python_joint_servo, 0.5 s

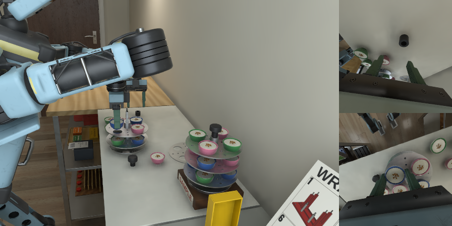R joints 132 20 -106 118 101 -73 110, 370 -40 122, 0 1 -100, 27 96 1, 50. L joints 105 48 -91 78 118 -76 99, 543 241 67, -15 -51 -85, 96 -28 0, 63. Torso joints 441. Camera 139 -879 507, 43 82 -37, 89 -45 5
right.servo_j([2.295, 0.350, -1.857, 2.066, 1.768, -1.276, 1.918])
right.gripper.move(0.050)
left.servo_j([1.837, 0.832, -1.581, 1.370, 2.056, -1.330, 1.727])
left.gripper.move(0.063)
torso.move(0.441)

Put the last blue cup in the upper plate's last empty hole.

right.servo_j([2.295, 0.353, -1.858, 2.067, 1.767, -1.275, 1.919])
right.gripper.move(0.041)
left.servo_j([1.793, 0.809, -1.551, 1.197, 2.120, -1.378, 1.589])
